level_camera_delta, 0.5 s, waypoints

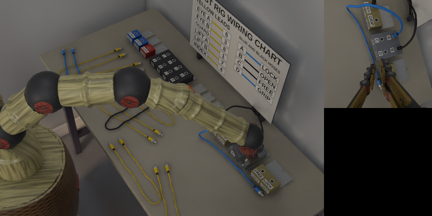R 312 1378 882, 13 94 32, 91 -24 33, 13. Base. Camera 1502, 1 78 63, 100 -1 0

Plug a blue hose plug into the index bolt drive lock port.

R500591506474480487500 B500500500
